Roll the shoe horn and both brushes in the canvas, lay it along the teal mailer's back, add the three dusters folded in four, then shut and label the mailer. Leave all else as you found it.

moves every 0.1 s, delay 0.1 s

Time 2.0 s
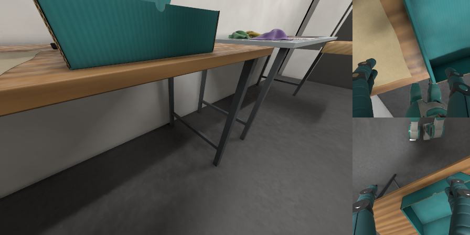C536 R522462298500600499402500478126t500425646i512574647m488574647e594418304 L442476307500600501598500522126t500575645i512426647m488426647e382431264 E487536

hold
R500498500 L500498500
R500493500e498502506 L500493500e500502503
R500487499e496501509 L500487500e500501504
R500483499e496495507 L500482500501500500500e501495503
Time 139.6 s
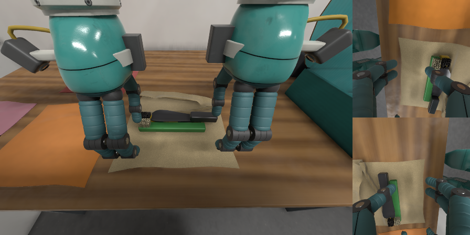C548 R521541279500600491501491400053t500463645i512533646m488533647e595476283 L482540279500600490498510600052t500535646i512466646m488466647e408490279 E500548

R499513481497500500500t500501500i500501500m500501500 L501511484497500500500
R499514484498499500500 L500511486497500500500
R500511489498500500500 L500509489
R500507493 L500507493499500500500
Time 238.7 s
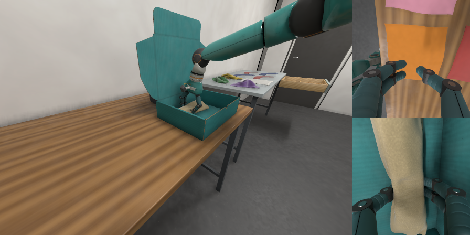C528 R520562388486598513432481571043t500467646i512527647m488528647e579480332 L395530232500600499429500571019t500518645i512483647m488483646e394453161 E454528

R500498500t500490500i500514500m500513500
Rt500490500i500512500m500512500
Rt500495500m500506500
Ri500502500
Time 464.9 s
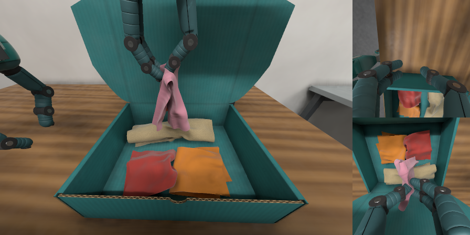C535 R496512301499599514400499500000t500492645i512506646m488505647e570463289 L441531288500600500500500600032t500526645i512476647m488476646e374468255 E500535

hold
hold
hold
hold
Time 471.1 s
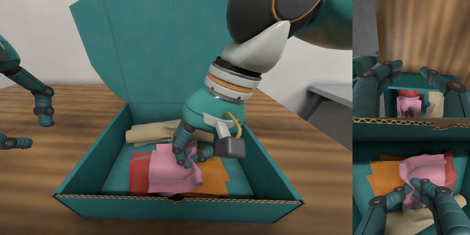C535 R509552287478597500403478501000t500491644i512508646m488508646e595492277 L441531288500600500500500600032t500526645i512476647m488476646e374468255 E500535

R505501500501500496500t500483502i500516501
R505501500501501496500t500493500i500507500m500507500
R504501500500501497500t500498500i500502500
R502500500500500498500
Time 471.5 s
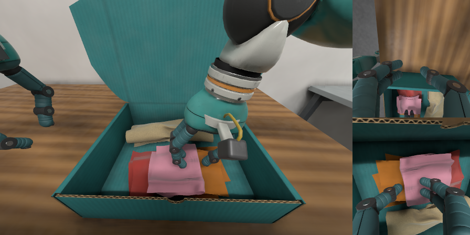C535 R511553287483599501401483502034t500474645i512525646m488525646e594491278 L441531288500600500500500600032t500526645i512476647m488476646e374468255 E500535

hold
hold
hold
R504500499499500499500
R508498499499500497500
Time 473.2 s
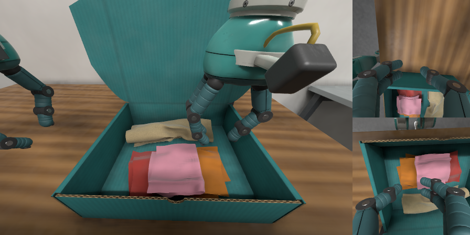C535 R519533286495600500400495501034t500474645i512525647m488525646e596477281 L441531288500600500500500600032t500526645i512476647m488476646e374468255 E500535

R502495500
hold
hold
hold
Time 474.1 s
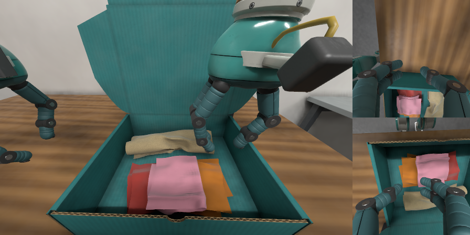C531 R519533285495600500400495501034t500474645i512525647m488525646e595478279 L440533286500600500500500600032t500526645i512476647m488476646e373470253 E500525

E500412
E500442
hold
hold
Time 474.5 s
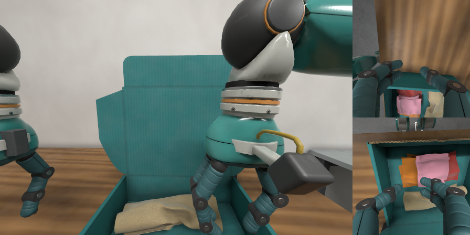C508 R524542285495600500400495501034t500474645i512525647m488525646e600486279 L445542285500600500499500600032t500526645i512476647m488476646e378479252 E500506

hold
hold
hold
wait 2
B492500499
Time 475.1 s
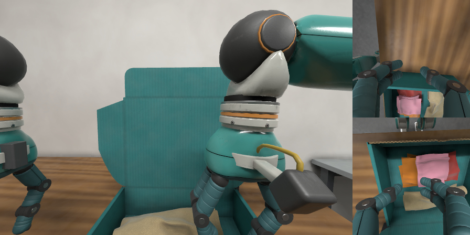C504 R524543285495600500400495501034t500474645i512525647m488525646e600488279 L445543286500600500499500600032t500526645i512476647m488476646e378480252 E500504

B477500496
B462500494
B454500493
B454500493
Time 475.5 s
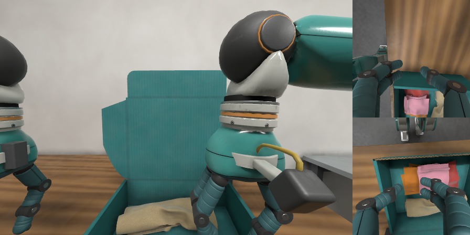C505 R522541279495600500400495502034t500474645i512525647m488525646e598486273 L443541281500600500501500600032t500526645i512476647m488476646e376478249 E500504

B463500494
B478500496
hold
hold
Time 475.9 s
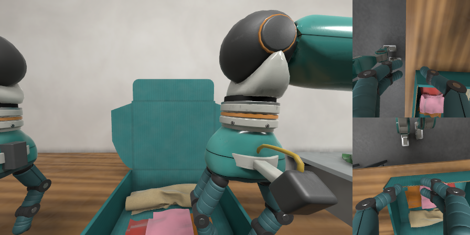C503 R520544284495600500400495502034t500474645i512525647m488525646e597489279 L441544285500600500500500600032t500526645i512476647m488476646e374481254 E500504

hold
hold
hold
hold
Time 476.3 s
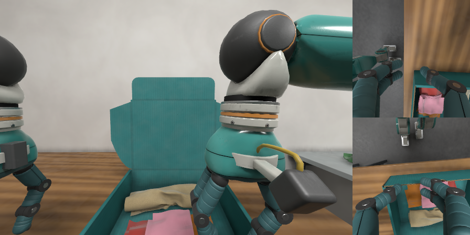C504 R520544283495600500400495501034t500474645i512525647m488525646e597488277 L441543285500600500500500600032t500526645i512476647m488476646e374481252 E500504

hold
hold
R500496502501498500500
R500490504502495499500
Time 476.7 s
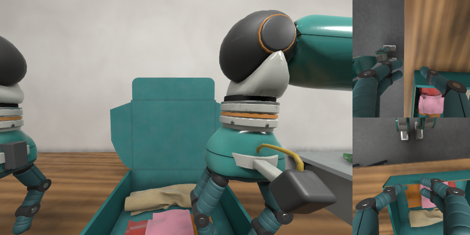C504 R520543284495600500400495500034t500474645i512525647m488525646e597488277 L441544285500600500500500600032t500526645i512476647m488476646e374481253 E500504

R500484508503492498500
R499481511504490498500
R499477513506487497500
R499474514507486497500
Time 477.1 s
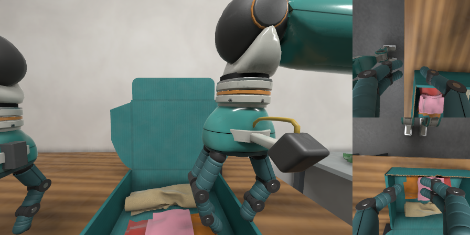C504 R520535289498600506401499485034t500474645i512525647m488525646e595482279 L441544285500600500500500600032t500526645i512476647m488476646e374481253 E500504

R499473515506486497500
R500473515506485497500
R499473515507485497500
R499474516507486497500
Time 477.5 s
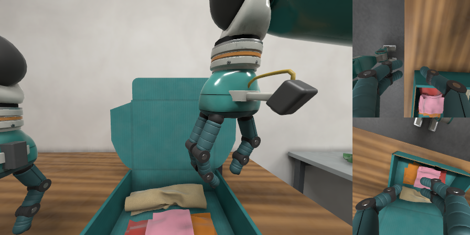C504 R520523296500599516407506463034t500474645i512525647m488525646e593474280 L441544285500600500500500600032t500526645i512476647m488476646e374481253 E500504

R500474516506485496500
R500474516506485496500
R499474516507486496500
R499475516507486495500
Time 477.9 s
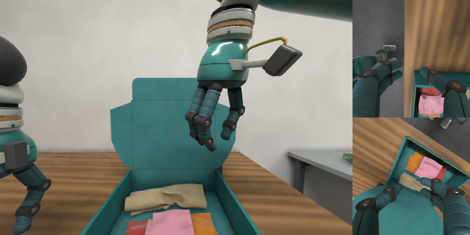C504 R520511304501597526418515444034t500474645i512525647m488525646e592467280 L441544285500600500500500600032t500526645i512476647m488476646e374481253 E500504

R499475516507487494500
R499475515508487494500
R499476514508487493500
R499476514508487493500
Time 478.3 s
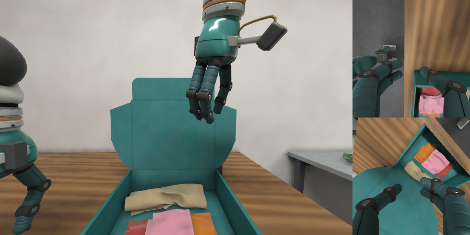C504 R520500311503593537433529431034t500474645i512525647m488525646e589461280 L441544285500600500500500600032t500526645i512476647m488476646e374481253 E500504

R499475515508487493500
R499476515508487493500
R499477516507487493500
R499477516507487494500
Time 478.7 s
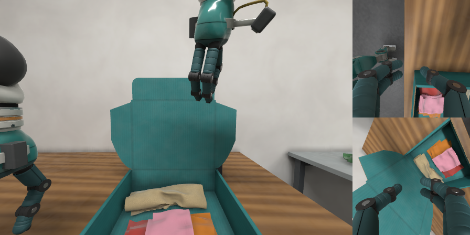C504 R519489318504588548452544424034t500474645i512525647m488525646e588455279 L441544285500600500500500600032t500526645i512476647m488476646e374481253 E500504

R499476517508487494500
R499476518508487493500
R499478520508488493500
R499478522507487494500
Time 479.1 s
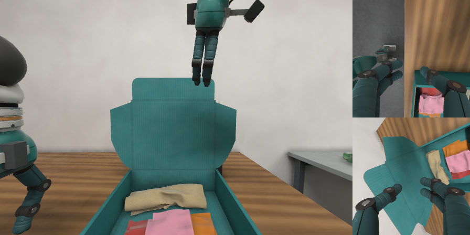C504 R519480325503582557470555422034t500474645i512525647m488525646e587452278 L441544285500600500500500600032t500526645i512476647m488476646e374481253 E500504

R499478525505487494500
R499478528504489493500
R498481530501491493500
R497484530498493494500
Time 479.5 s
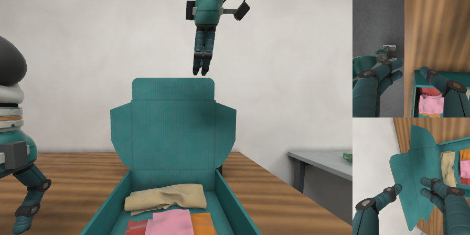C504 R518469339500578562492562422034t500474645i512525647m488525646e583448278 L441544285500600500500500600032t500526645i512476647m488476646e374481253 E500504

R498488524497495496500
R499492517498497497500
R499496509
hold
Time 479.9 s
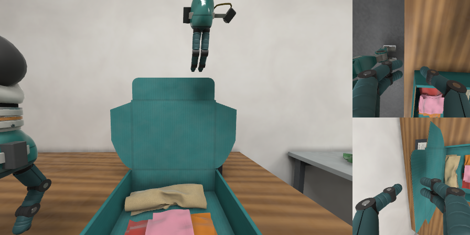C504 R517466347501581559499559419034t500474645i512525647m488525646e577446279 L441544285500600500500500600032t500526645i512476647m488476646e375481253 E500504

R500500500
hold
hold
R500503503
R500506505
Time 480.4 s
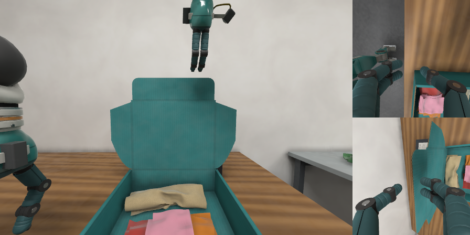C504 R517466347501580560499560420034t500474645i512525647m488525646e577446279 L441544285500600500500500600032t500526645i512476647m488476646e374481253 E500504

R499510507e500502501
R499513507
R500514506
R499515505
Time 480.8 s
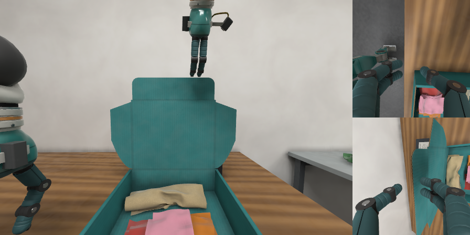C504 R517470350501580560499560420034t500474645i512525647m488525646e577448280 L441544285500600500500500600032t500526645i512476647m488476646e374481253 E500504

R499515504
R500515503
R500513502
R501509500
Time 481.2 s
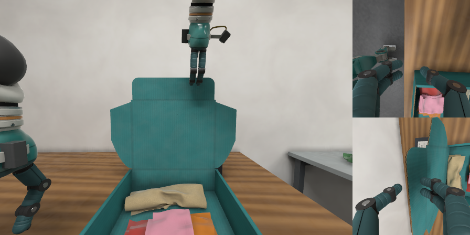C504 R517477352501580560499560420034t500474645i512525647m488525646e578451281 L441543285500600500500500600032t500526645i512476647m488476646e374481253 E500504

R500505500
hold
R500500500
hold
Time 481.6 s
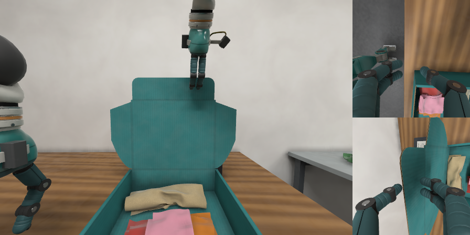C504 R517479352501580560499560420034t500474645i512525647m488525646e578452281 L441543285500600500500500600032t500526645i512476647m488476646e374481253 E500504

Rt500504500i500496500m500497500
Rt500511500i500488500m500489500
Rt500511500i500488500m500489500
Rt500505500i500496500m500496500
Rt500506498i500495498m500495499
Rt500503500i500497500m500497500
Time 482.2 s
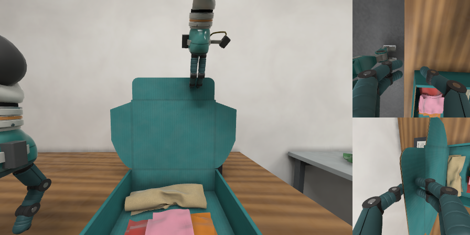C504 R517479352501580560499560420015t500484645i512515647m488516646e578452281 L441543285500600500500500600032t500526645i512476647m488476646e374481253 E500504

Rt500505499i500495499m500496499
Rt500512495i500490496m500490496
Rt500517492i500486494m500487495
Rt500514494i500487495m500489496
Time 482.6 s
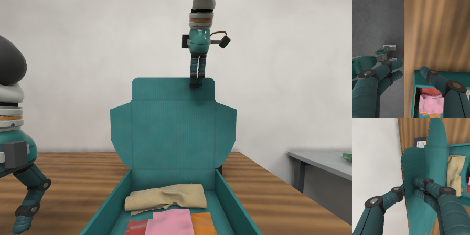C504 R517479351501580559499559420005t500489644i512511646m488512645e578452281 L441543285500600500500500600032t500526645i512476647m488476646e374481253 E500504

Rt500511495
hold
R500500500500500500500t500509496i500489496m500491497
Rt500507497i500490496m500493497
Rt500506498i500491497m500494498
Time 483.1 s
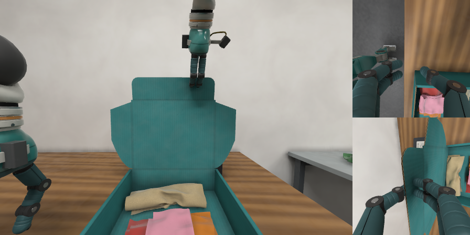C504 R517479351501581559499559419003t500491643i512511646m488511645e578452281 L441543285500600500500500600032t500526645i512476647m488476646e374481253 E500504

R500500500501500500500t500505498i500493497m500495498
R500500498503500500500t500504498m500496498
R500500496505500500500t500503499i500495498m500497499
R500500494508499500500
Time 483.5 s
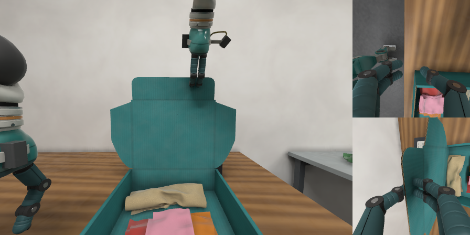C504 R517479351501579561499561421004t500489644i512510646m488511645e579452281 L441543285500600500500500600032t500526645i512476647m488476646e374481253 E500504

R499501493510500500500m500498499
R500502492513500500500t500505498m500497499
R500503492515500500500
R501504492515500500500t500505498m500497500
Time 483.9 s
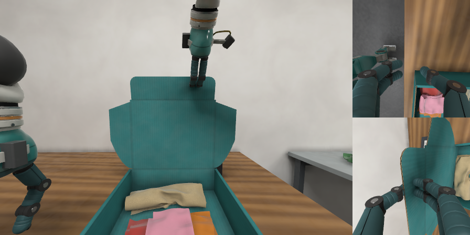C504 R517479347500566575500575434007t500487645i512511646m488511645e585454279 L441543285500600500500500600032t500526645i512476647m488476646e374481253 E500504

R500505492515500500500i500495499
R500506493515501500500t500508497
R500506493515500500500
R500507494515500499500i500497499m500499500
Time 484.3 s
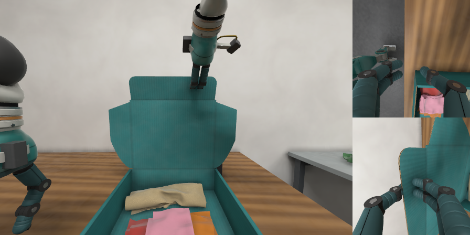C504 R517481344500548588500588452009t500484646i512510646m488511645e589457279 L441543285500600500500500600032t500526645i512476647m488476646e374481253 E500504

R500508495515501500500
R500509495515501500500t500509496i500498499
R500510495515500499500m500500501
R500511496515500499500i500498500
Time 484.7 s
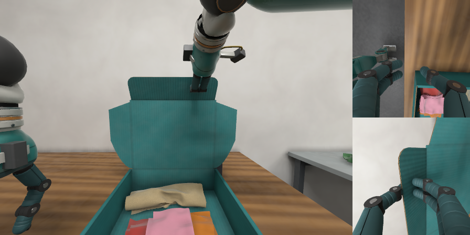C504 R517482341501528596500596472010t500484646i512510645m488511645e590461280 L441544285500600500500500600032t500526645i512476647m488476646e374481253 E500504

R500511496515500500500t500512496i500498500m500499500
R500511497513500500500t500513495i500497500m500497499
R500510498511501500500
R500509499509501499500
